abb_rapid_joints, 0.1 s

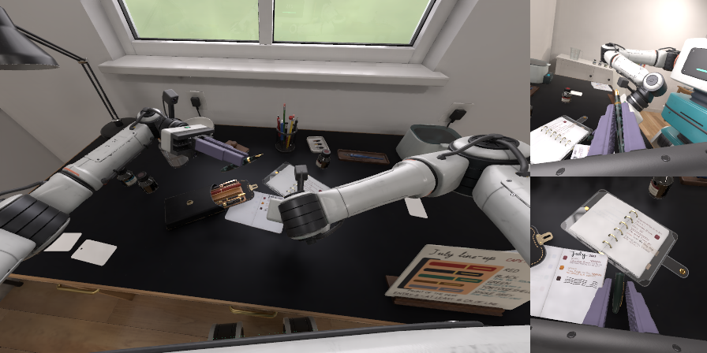R joints 79 27 -101 128 -134 99 121, 406 -112 17, 48 -16 -86, -32 -95 0, 26. L joints 62 29 -57 63 -35 93 -61, 456 32 207, -48 -87 -10, -81 40 42, 12. Torso joints 266. Base. Camera 149 -5 483, 67 -4 -74, -7 -100 0
T_ROB_R: MoveAbsJ [79.0,27.1,-101.4,127.7,-133.6,99.1,120.8], vmax, fine, tool0;
T_ROB_R: g_MoveTo 26.0;
T_ROB_L: MoveAbsJ [62.2,28.7,-57.2,63.4,-35.2,92.7,-60.8], vmax, fine, tool0;
T_ROB_L: g_MoveTo 12.3;
Set_torso [265.7];
Set_base [0.0,0.0,0.0];

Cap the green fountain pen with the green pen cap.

T_ROB_R: g_MoveTo 0.0;
T_ROB_L: g_MoveTo 0.0;
